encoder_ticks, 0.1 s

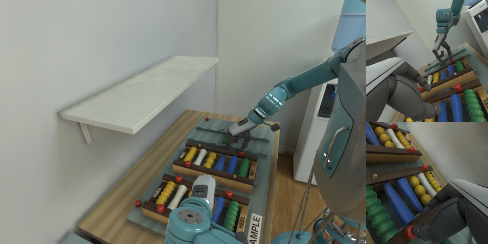R joints 52 31 -74 123 18 -83 62, 419 -48 102, 3 1 -100, 94 34 3, 16, tips 15 25 124, 15 68 126, 7 43 74. L joints 33 71 -38 97 134 -60 -73, 419 283 170, -2 -44 -90, -32 86 -41, 17, tips 15 -25 124, 16 -70 126, 6 -43 74. Torso joints 303. Base. Camera 315 623 618, 39 -77 -50, -91 -42 -6
2641,2397,1205,3453,2255,1099,2748,16,15,25,124,15,68,126,7,43,74,2428,2860,1615,3148,3575,1360,1217,17,15,-25,124,16,-70,126,6,-43,74,303,0,0,2048

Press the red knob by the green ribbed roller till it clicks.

2628,2400,1199,3439,2240,1119,2747,16,15,25,124,15,68,125,7,43,74,2431,2857,1614,3145,3574,1358,1218,17,16,-24,124,16,-70,126,6,-43,74,303,0,0,2048
